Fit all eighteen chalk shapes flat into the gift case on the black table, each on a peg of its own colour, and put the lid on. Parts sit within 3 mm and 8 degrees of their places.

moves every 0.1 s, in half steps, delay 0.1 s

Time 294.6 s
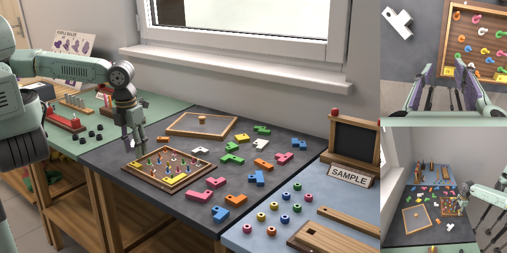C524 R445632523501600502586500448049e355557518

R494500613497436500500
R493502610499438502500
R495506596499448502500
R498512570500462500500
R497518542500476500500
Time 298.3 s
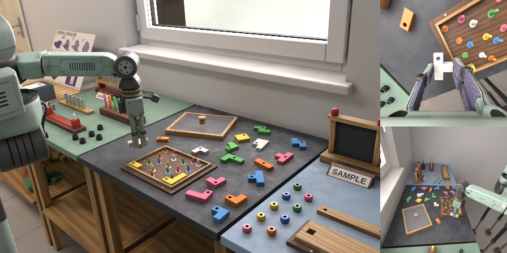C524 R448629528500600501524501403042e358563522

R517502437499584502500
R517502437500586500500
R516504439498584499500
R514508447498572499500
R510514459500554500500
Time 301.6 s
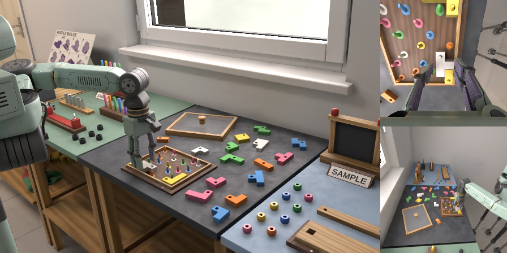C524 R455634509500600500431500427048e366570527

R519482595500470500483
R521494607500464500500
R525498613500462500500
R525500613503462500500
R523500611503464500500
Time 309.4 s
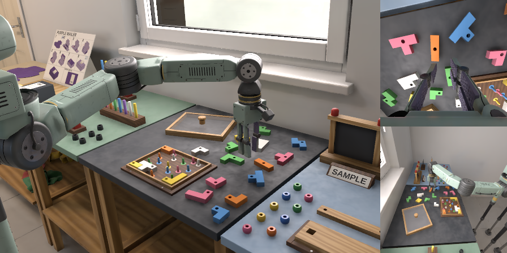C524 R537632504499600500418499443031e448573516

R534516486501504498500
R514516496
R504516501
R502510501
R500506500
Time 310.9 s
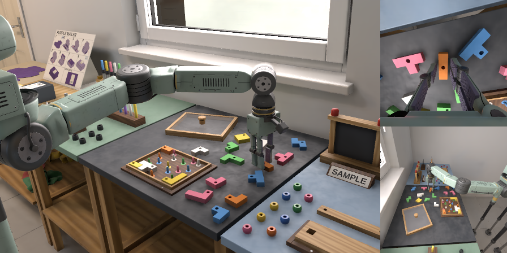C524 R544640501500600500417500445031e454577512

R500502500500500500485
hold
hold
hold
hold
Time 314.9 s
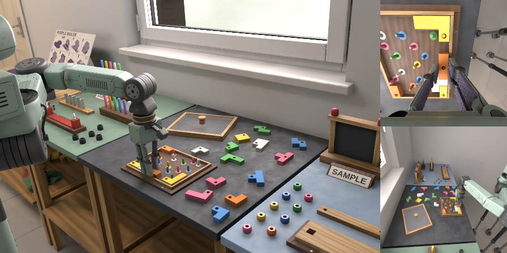C524 R460638496500600500430500429021e376571530

hold
hold
hold
R500500500500500500510
R500500500500500500506
hold
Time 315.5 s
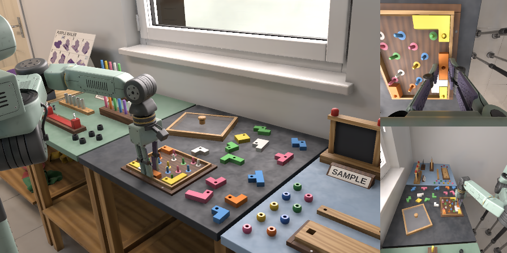C524 R460638496500600500430500429023e376572530

hold
R503490500
R505474497
R523466485
R549472465502502501500
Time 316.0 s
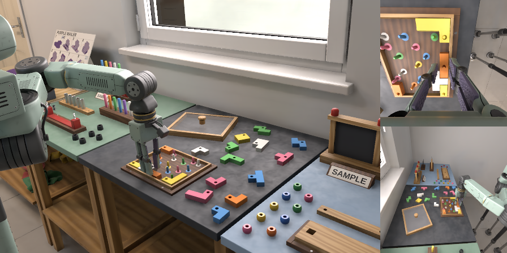C524 R461635496500600500430500428027e377571530

R573482448500504500504
R582494443500504500500
R586498441
R587500439500504500500
R585500440
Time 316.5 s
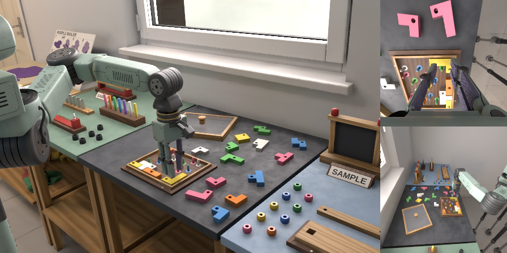C524 R480631483499600500428500430031e401566531

R586500438498504499500
R587500439500504497500
R586500441501504498500e600508465
R582500443501504498500
R581502444498504499500
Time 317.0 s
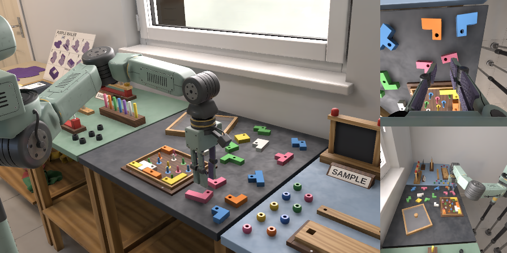C524 R505631466499600500426500433031e435567522

R569506453
R548514466500502497500
R528516481
R511516493
R503514500500500500500
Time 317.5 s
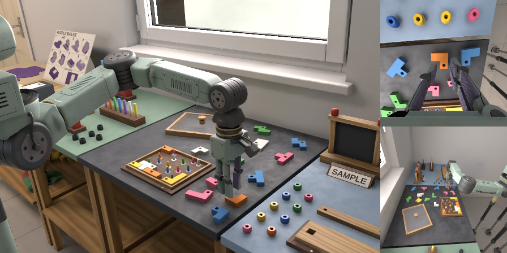C524 R516634459500600500425500434031e446568516

R499510502
R500506500
R500502500
hold
hold
R495506503
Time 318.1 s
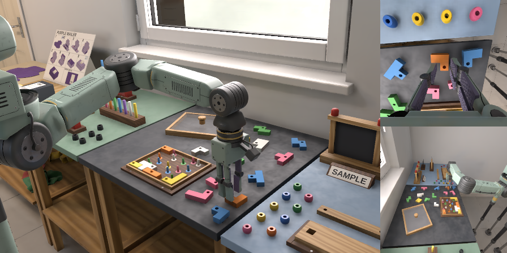C524 R516636459500600500424500434031e447569516

R491512505
R492520504
R499522502
R500518500
R500508500500500500485
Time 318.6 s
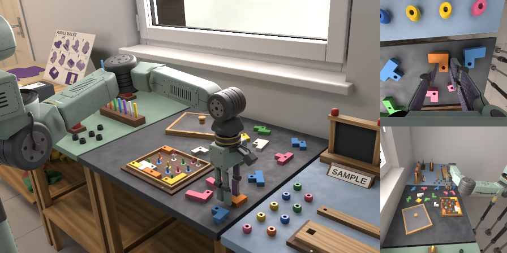C524 R515640459500600500424500434031e446571517

hold
hold
hold
hold
hold
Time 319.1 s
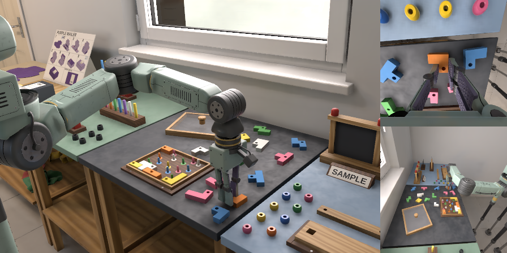C524 R515640459500600500424500434021e446571517

R500496500500498500494
R500478500500496500500
R499458504500486500500
R486448520500456500500
R472452534500426500500
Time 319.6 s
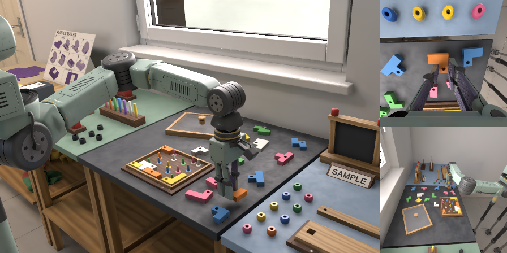C524 R515635460500600500430500429021e445569517

R457466553500410500500
R451484564500408500500
R448496568499404502500
R446500570499404502500
R446500570499406502500
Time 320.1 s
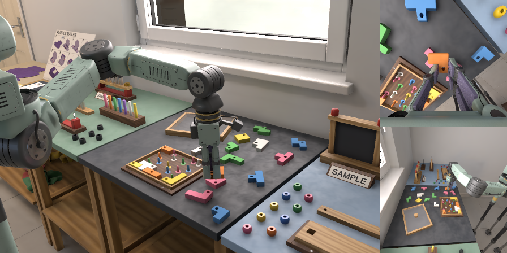C524 R502629476501600499511499401021e425560524

R448500568502408501500
R448500568502406501500e424494518
R446500570502406501500e423516522
R448502568499406502500e422512517
R448502568499406502500e424492505
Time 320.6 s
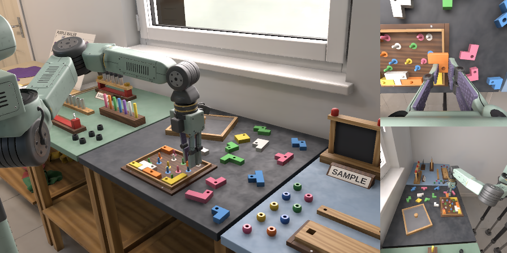C524 R489629492501600500576500435021e408558528

R448500568500408500500e424484498
R448500568502408501500e428508503
R448500568500406503500e428514503
R450500568499408502500e434500496
R449500569502408501500e435484488
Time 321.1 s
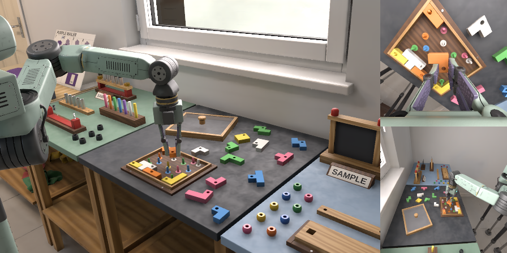C524 R475629509500600499599500512021e389559529

R448502568502408501500
R456510554500424500500
R469514542500444500500
R484516520502472501500
R494514508502490501500
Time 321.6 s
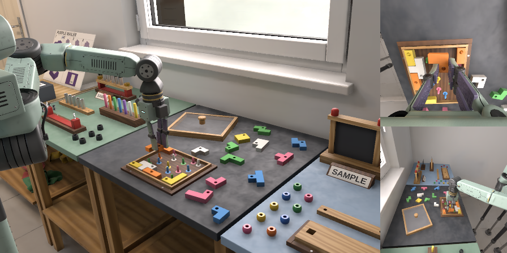C524 R464631523500600500571500570021e375556526

R500512500
R500508500
R500504500
hold
hold
R500504500
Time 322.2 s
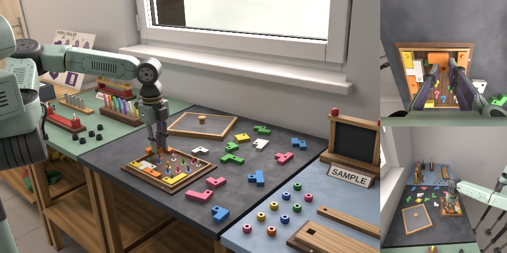C524 R464633524500600500570500571021e375557526

R500508500498502499500
R500510500
R500512500
R500514500
R500514500
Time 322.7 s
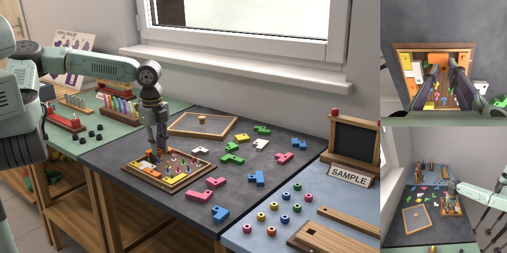C524 R464636524500600500571500570021e375558526

R500514500
R500512500
R500510500
R500506500
hold
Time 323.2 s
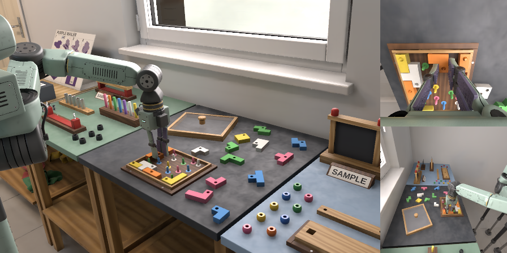C524 R464639524500600500571500570021e375559527

hold
R500502500500500500510
R500502500500500500506
hold
hold
R503488500
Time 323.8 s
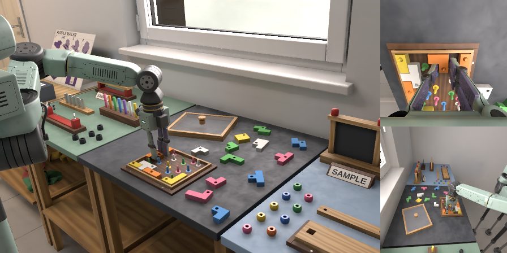C524 R464639524500600500571500570027e375559527

R506468499
R529460503
R563468507500502500500
R595480510500504500504
R608492510500504500500
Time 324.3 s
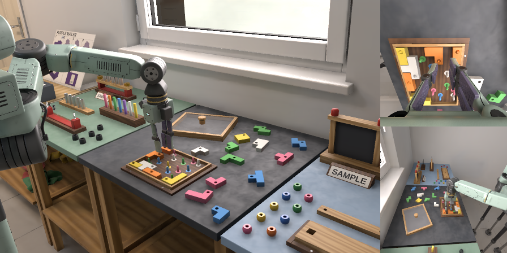C524 R473632525501600500572500570027e386557528

R611498510500504500500
R608502510500504500500
R591506509
R569514507501502498500
R540518504
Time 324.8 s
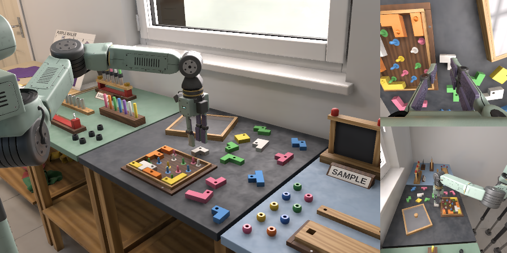C524 R497632527500600499574501568031e407560529

R517516501
R504514501
R499512502
hold
hold
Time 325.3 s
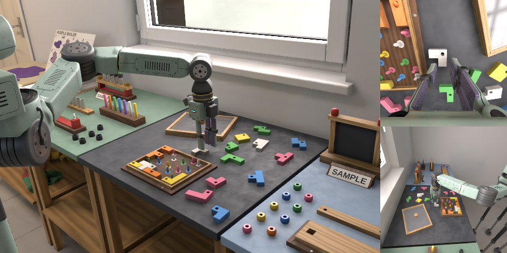C524 R502636528500600500574500567031e412563529

hold
R496506502500502500500
R490512502
R490518502
R496518502
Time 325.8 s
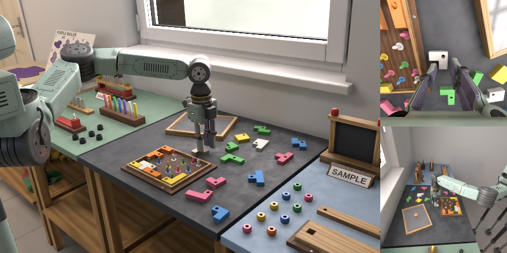C524 R501638528500600500574500567031e412563529

R500514500
hold
hold
R500500500500500500485
hold
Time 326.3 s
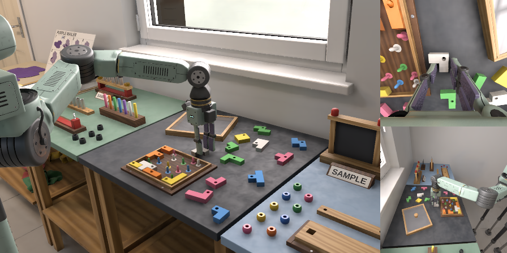C524 R501640528500600500574500567031e411564530

hold
hold
hold
hold
R500496500500500500494
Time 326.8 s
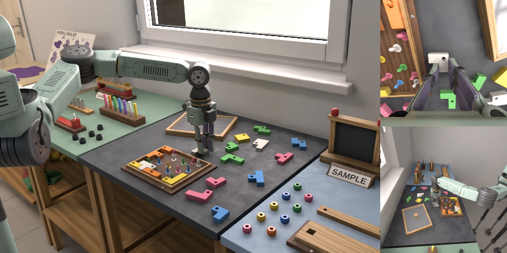C524 R501640528500600500574500567021e411565530

R500478500e498496499
R499458494e495484496
R497446469500496500500e495472493
R495448439502494501500
R494468413502494501500
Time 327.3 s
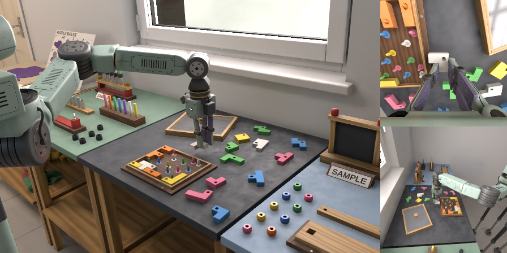C524 R500631524501600500573500568020e410561529

R491490403499494502500
R493506417497494500500
R495514442
R497518472
R499516492
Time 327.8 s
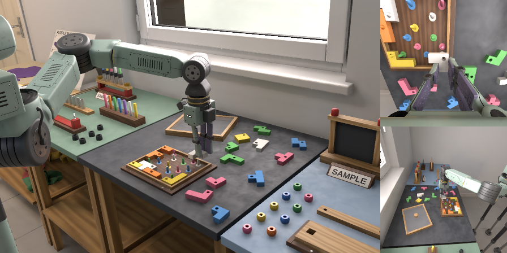C524 R499630505500600500570500571020e412556527

R500512500
R500508500
R500504500
hold
hold
R499504502
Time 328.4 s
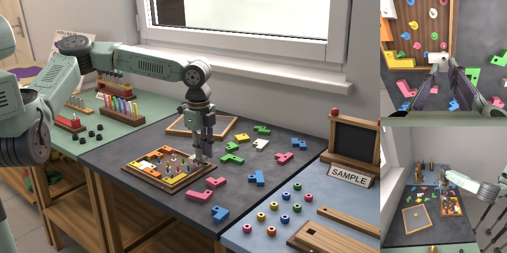C524 R499633505500600500570500571020e412557527

R499508502502500501500
R500512500
R500516500
R500518500
R500518500
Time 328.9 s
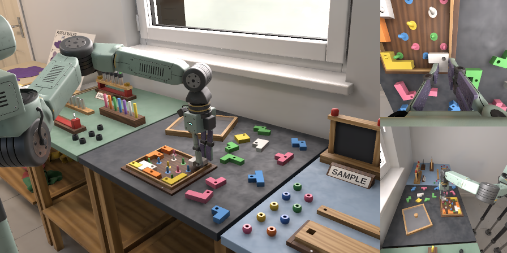C524 R499636505500600500570500571020e413558527

R500512500
R500506500
R500502500
hold
hold
hold
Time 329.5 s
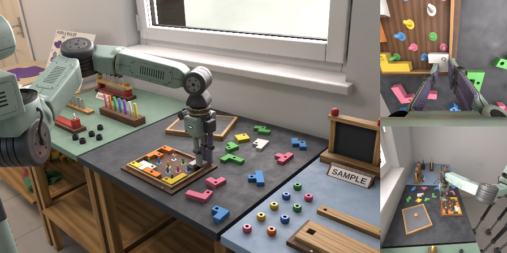C524 R499638505500600500570500571020e413559528

R500500500500500500510
R500500500500500500506
hold
hold
R501492498
R505476497
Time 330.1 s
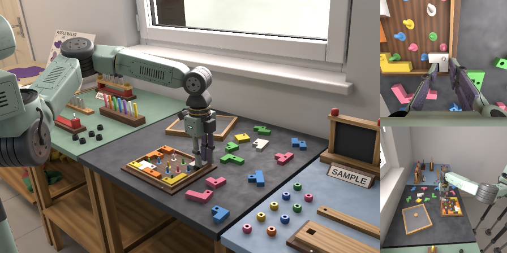C524 R499638505500600500570500571027e413559528

R524468486500510500500
R549470471501530498500
R571482457500548500527
R583492451500556500500
R586500448500558500500
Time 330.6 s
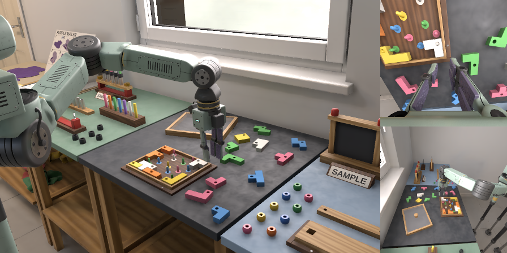C524 R508632500500600500582500557028e422558525

R586502448500558500500
R583500449500556500500
R579502453500552497500
R567508459500544497500
R548512472500532497500
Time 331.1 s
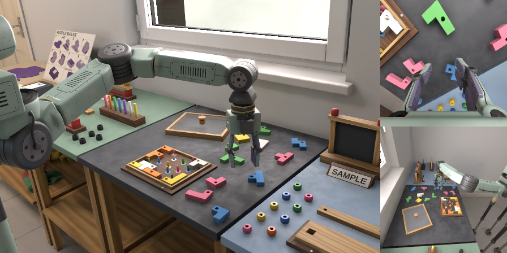C524 R530632487499600500600501510054e445564516

R528516484501518498500
R512516494501508498500
R501514498
R499508502
R500506500
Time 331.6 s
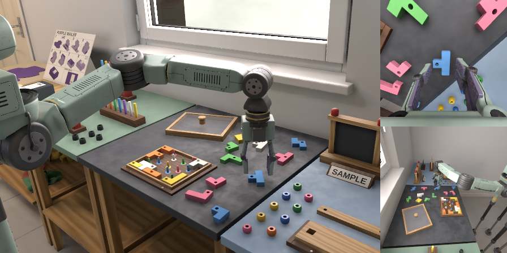C524 R537635483500600500600500494054e451567512

hold
hold
hold
R494504501
R490510502
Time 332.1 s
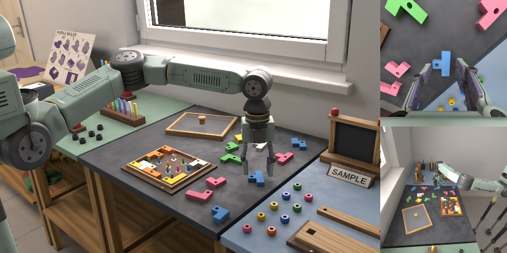C524 R537636483500600500600500494054e451568512

R492516504
R497518503
R500514500
R500506500500502500485
hold
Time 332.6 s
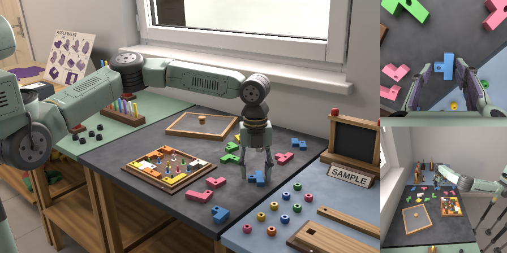C524 R535640483500600500600500494054e451569513

hold
hold
hold
hold
R500496500500500500494
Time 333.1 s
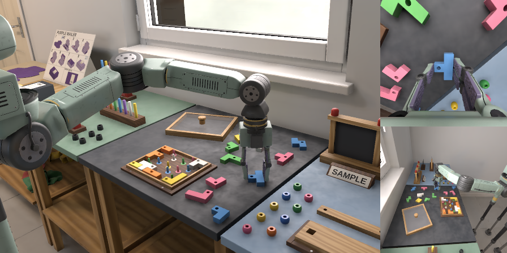C524 R535640483500600500600500493043e451569513

R500478500
R496458502500506500500e493488502
R470446512500520500500
R438450522500534500500
R412468532499542502500
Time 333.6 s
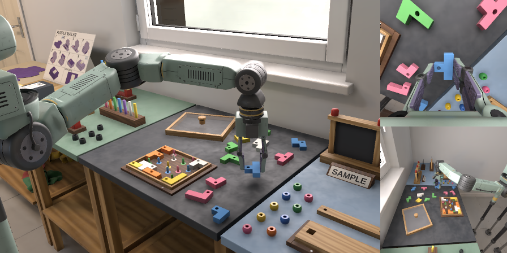C524 R532631485500600501599500484042e448566514

R397486538499546502500
R392498539499546502500
R392502539499544502500
R392502539499544502500
R396504537499542502500
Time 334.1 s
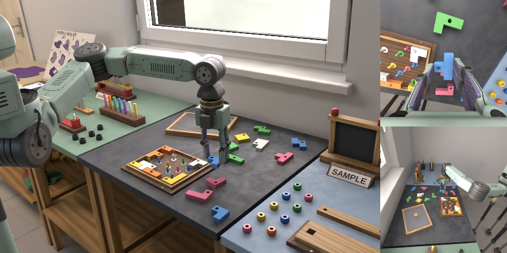C524 R502628495501600500583499444042e418563528

R418510529500534503500
R444516519500524503500
R471518510
R489516504
R499512502500500500500
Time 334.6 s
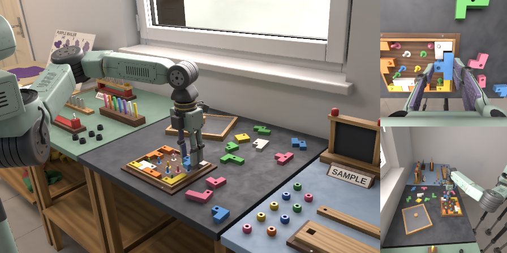C524 R489631499500600500571500430042e405565530

R502508501
R500504500
hold
hold
hold
R500504500
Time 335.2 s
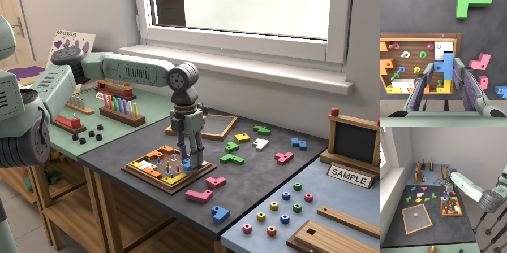C524 R489633499500600500571500430042e405566531

R501508498
R501512498
R500516500
R500518500
R500518500
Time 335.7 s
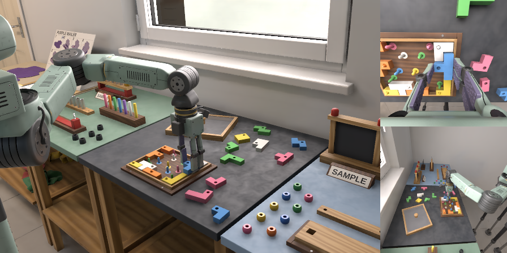C524 R490636499500600500571500430042e405567531

R500512500
R500506500
hold
hold
hold
R500500500500500500510
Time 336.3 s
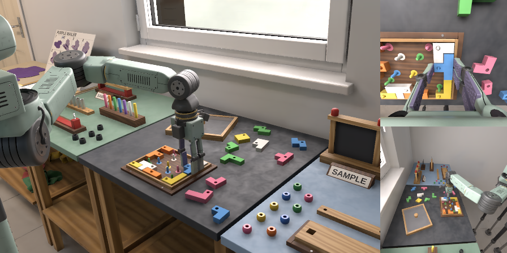C524 R490638499500600500571500430042e405568531

R500500500500500500506
hold
hold
R501490496
R503474490
